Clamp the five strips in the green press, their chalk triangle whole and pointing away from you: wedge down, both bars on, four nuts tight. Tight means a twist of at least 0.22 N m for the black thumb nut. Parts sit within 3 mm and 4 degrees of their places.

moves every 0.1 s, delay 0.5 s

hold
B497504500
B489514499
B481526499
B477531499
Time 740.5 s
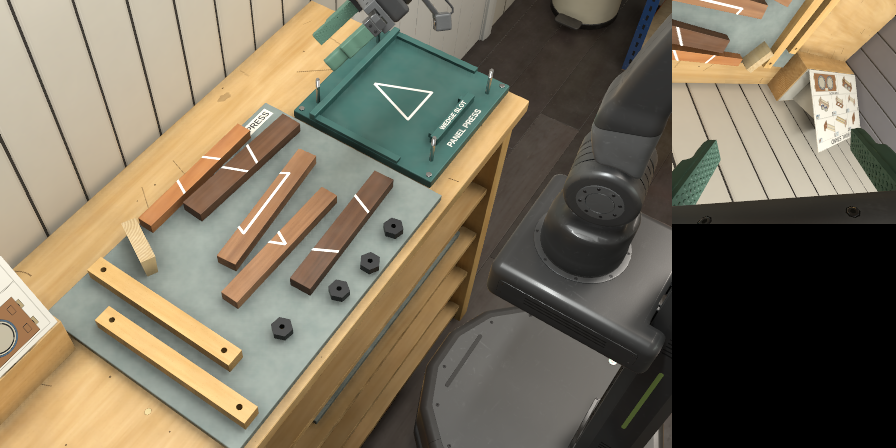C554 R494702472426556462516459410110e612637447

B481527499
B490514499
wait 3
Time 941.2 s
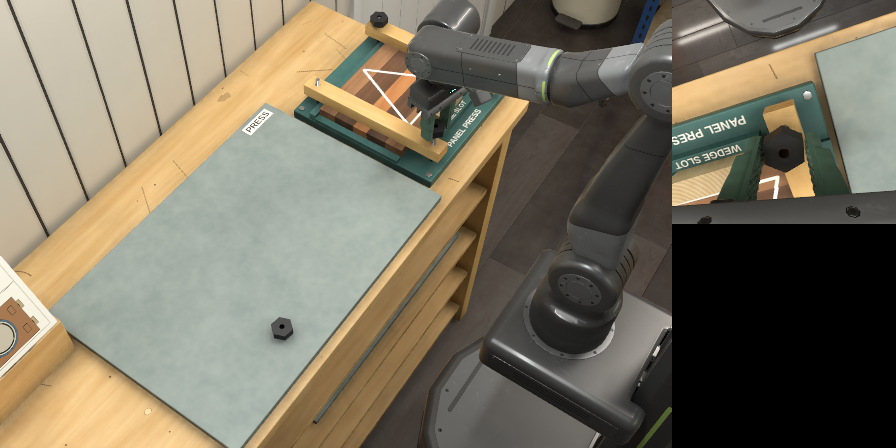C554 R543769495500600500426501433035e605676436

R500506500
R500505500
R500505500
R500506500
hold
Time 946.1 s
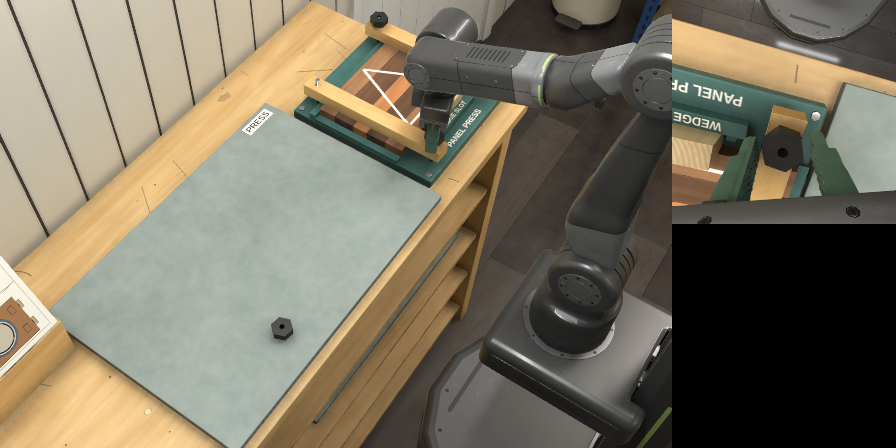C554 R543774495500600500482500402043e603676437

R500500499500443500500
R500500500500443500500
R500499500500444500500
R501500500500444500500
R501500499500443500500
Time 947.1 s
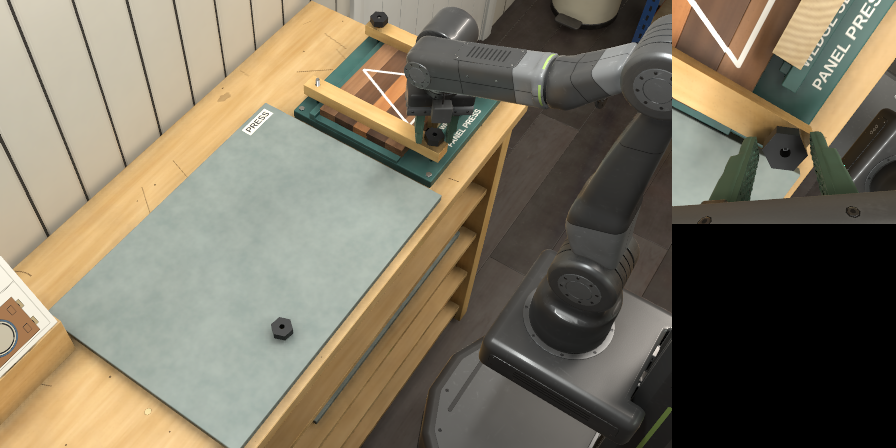C554 R543774495500600500597500523043e603676437

R500499499500443500500
R500500500500443499500
R501500500500443500500
R501500500500443500500
R500499500500444500500
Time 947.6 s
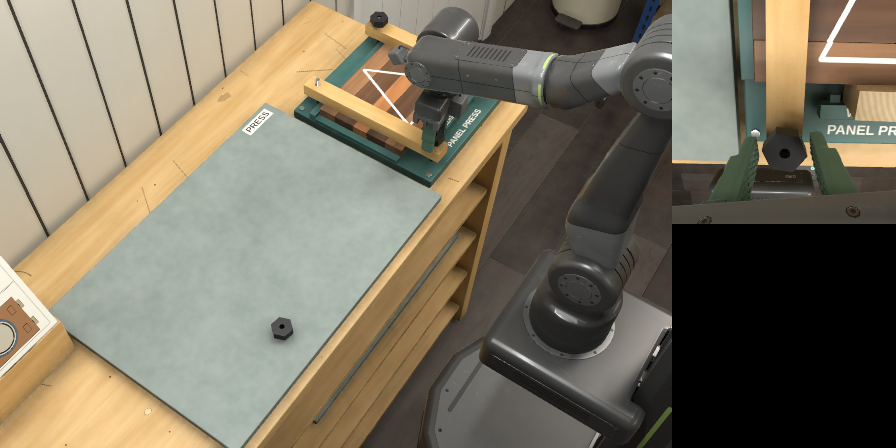C554 R543774495499600500530500596043e603676437

R500500500501444500500
R500500500501443500500
R500500499500444500481
R500500500500452500500
R500500500500462500500
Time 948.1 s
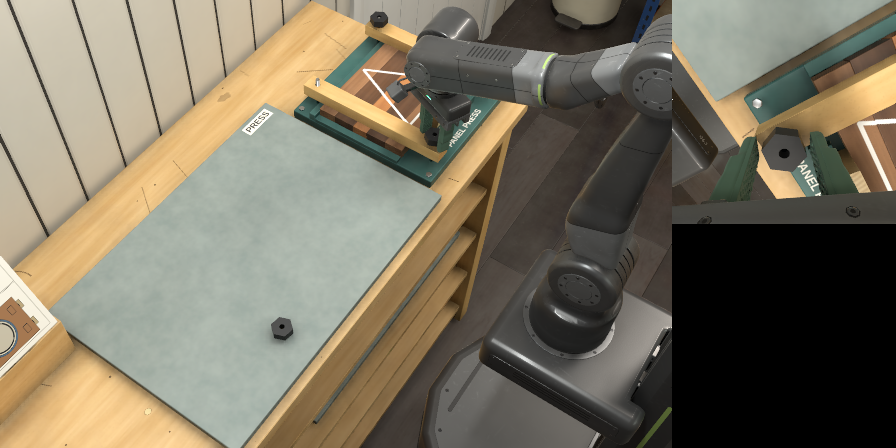C554 R543774495500600500432500573043e603676437

R501499500500477500500
hold
hold
hold
hold
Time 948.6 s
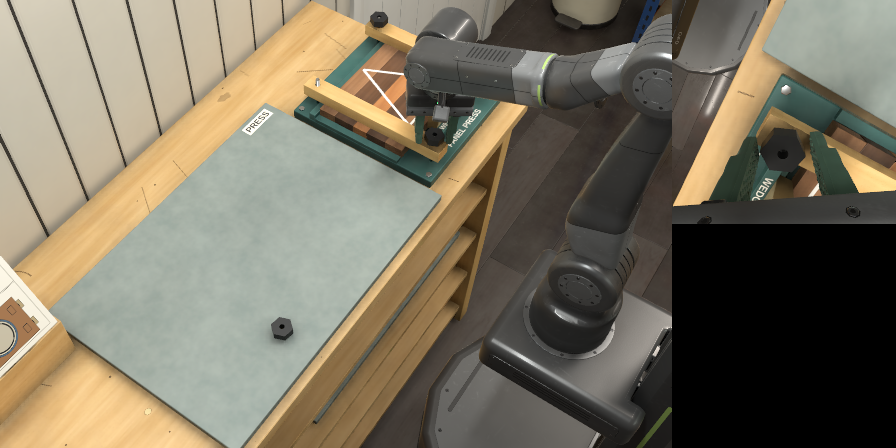C554 R543774495500600500401500487041e603676437

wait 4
R500498499
hold
hold
R500498499500515500500
R500498499500531500500
R500498499500544500500
R500498499500553500500
R500498499500557500500
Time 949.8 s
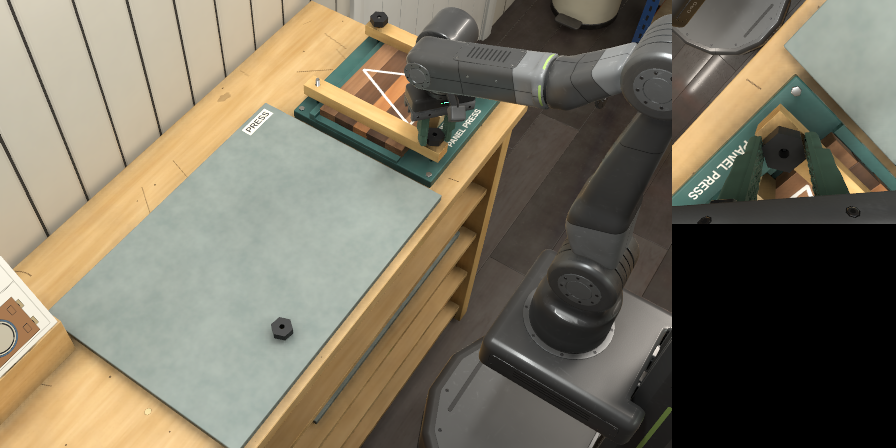C554 R543774495500600500404500474034e603676437

R500498499500557501500
R500498499500557501500
R500498499500557500500
R500498499500557500500
R500498499500557501500
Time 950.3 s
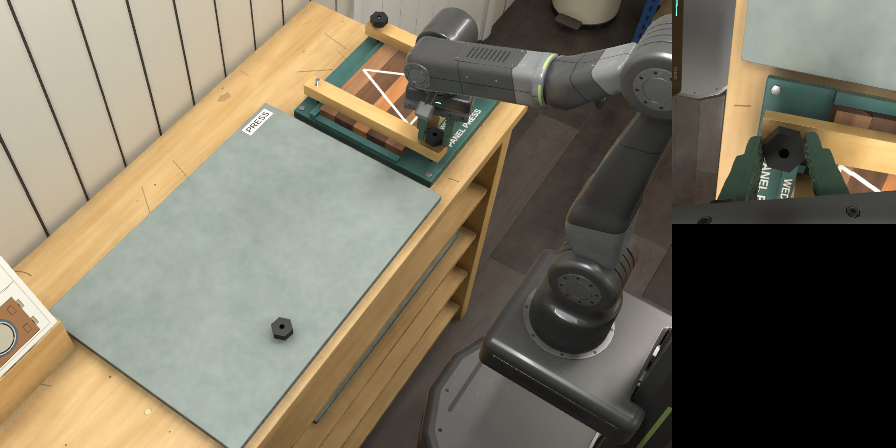C554 R543774495500600500414500551034e603676437

R500498499500557501500
R500498499500556500500
R500498499500556500500
R500498499500557500500
R500498499500557500500
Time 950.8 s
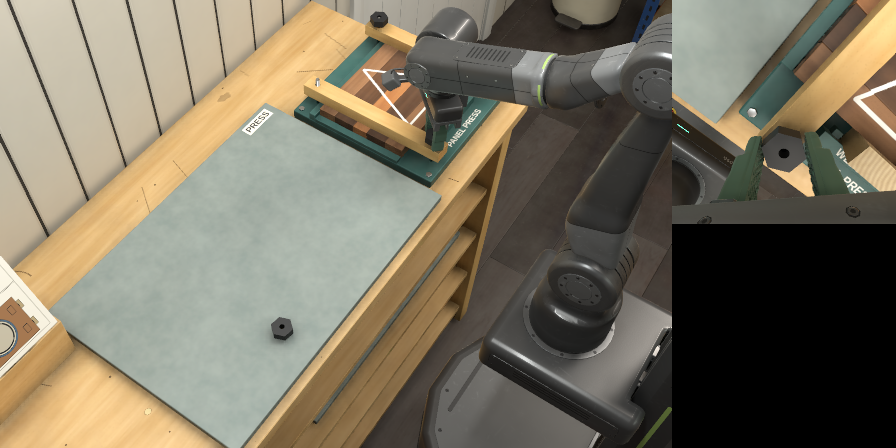C554 R543774495500600500501500600034e603676437

R500498499500557500500
R500498499500557500500
R500498499500557500500
R500498499500557500500
R500498499500557500500
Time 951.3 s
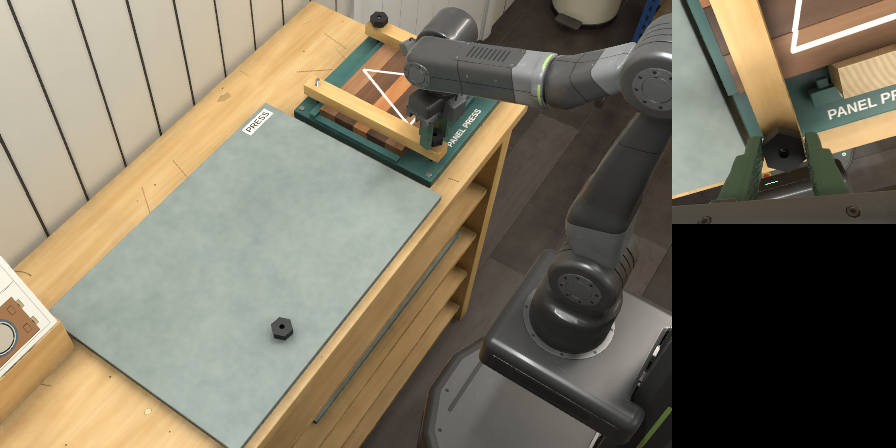C554 R543774495500600500587500550034e603676437

R500498499500557500500
R500498499500557500500
R500498499500556500500
R500498499500555500500
R500498499500552500500
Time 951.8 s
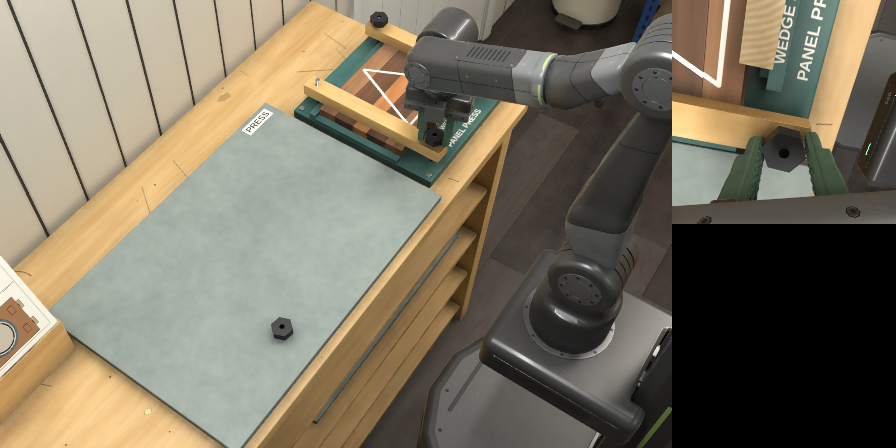C554 R543774495500600500586500450034e603676437

R500498499500545500510
R500498499500533500509
R500498499500521500500
R500499499500504500500
R500500500500489500500
